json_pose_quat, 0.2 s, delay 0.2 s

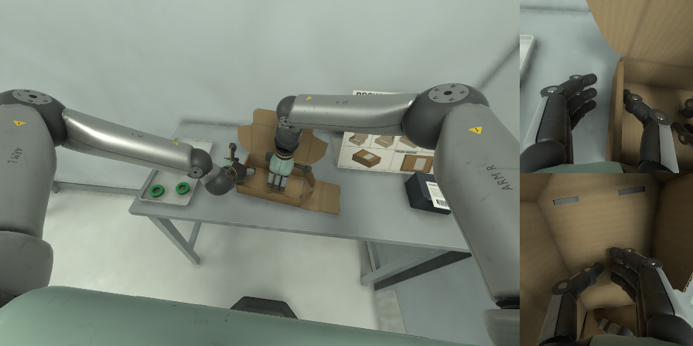R 569 -6 22, -3 5 -100, -98 20 4, 7, tips 0 -13 145, 23 13 147, 0 12 146, -23 12 146. L 609 137 44, 77 -9 -63, -10 -99 1, 34, tips 0 29 146, 23 -22 146, 0 -22 147, -23 -22 146. Base. Camera 127 11 619, 62 7 -78, 12 -99 0
{"right": {"position": [0.569, -0.006, 0.022], "rotation": [0.006, -0.630, 0.776, 0.030], "gripper": 0.007, "thumb": [0.000, -0.013, 0.145], "index": [0.023, 0.013, 0.147], "middle": [0.000, 0.012, 0.146], "ring": [-0.023, 0.012, 0.146]}, "left": {"position": [0.609, 0.137, 0.044], "rotation": [0.027, 0.901, -0.044, 0.431], "gripper": 0.034, "thumb": [0.000, 0.029, 0.146], "index": [0.023, -0.022, 0.146], "middle": [0.000, -0.022, 0.147], "ring": [-0.023, -0.022, 0.146]}, "base": [0.000, 0.000, 0.000]}

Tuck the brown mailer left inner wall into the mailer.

{"right": {"position": [0.567, -0.010, 0.008], "rotation": [0.007, -0.630, 0.776, 0.034], "gripper": 0.015, "thumb": [0.000, -0.020, 0.148], "index": [0.023, 0.023, 0.151], "ring": [-0.023, 0.012, 0.147]}, "left": {"position": [0.612, 0.139, 0.047], "rotation": [0.068, 0.895, -0.099, 0.429], "gripper": 0.035, "thumb": [0.000, 0.029, 0.145], "index": [0.023, -0.024, 0.146], "middle": [0.000, -0.024, 0.147], "ring": [-0.023, -0.024, 0.146]}, "base": [0.000, 0.000, -0.001]}
